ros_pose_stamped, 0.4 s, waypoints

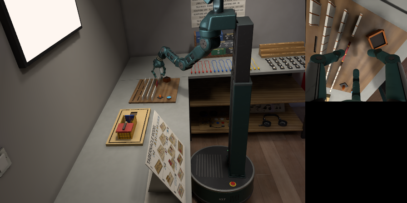R 501 -396 97, 0 0 -100, -99 10 0, 67, tips 0 -42 153, 36 21 153, -36 21 152. Base. Camera 106 1624 992, 21 -85 -48, -98 -17 -11
pose: {position: {x: 0.5008, y: -0.3961, z: 0.0970}, orientation: {x: 0.670, y: -0.742, z: -0.001, w: 0.001}}
gripper: {position: 0.0669}
thumb: {thumb_x: 0.0000, thumb_y: -0.0416, thumb_z: 0.1525}
index: {index_x: 0.0362, index_y: 0.0209, index_z: 0.1528}
middle: {middle_x: -0.0363, middle_y: 0.0209, middle_z: 0.1523}
base: {forward: 0.0000, left: 0.0000, turn_left: 0.000}

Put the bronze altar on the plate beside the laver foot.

pose: {position: {x: 0.4592, y: -0.4589, z: 0.0781}, orientation: {x: 0.656, y: -0.754, z: -0.001, w: 0.000}}
gripper: {position: 0.0668}
thumb: {thumb_x: 0.0000, thumb_y: -0.0419, thumb_z: 0.1528}
index: {index_x: 0.0368, index_y: 0.0206, index_z: 0.1528}
middle: {middle_x: -0.0365, middle_y: 0.0208, middle_z: 0.1525}
